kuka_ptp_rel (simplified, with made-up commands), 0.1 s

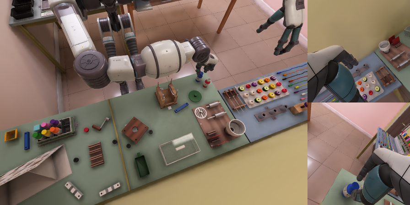R joints 121 -7 -92 88 83 -52 4, 535 441 96, 0 0 -100, -4 100 0, 14, tips 21 33 153, 23 81 155, 9 54 87. L joints 100 99 -47 102 94 -70 6, 599 660 325, 0 0 -100, -100 0 0, 119, tips 22 14 152, 30 -130 154, 6 -130 154. Torso joints 293. Base. Camera 957 14 767, -41 12 -91, 27 96 0

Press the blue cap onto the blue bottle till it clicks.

R: PTP_REL {A1 0.04, A2 0.00, A3 0.05, A4 0.02, A5 0.02, A6 -0.05, A7 0.01}
R: GRIP(7.0)
R: SET_thumb({thumb_x 0.0, thumb_y 1.1, thumb_z 0.0})
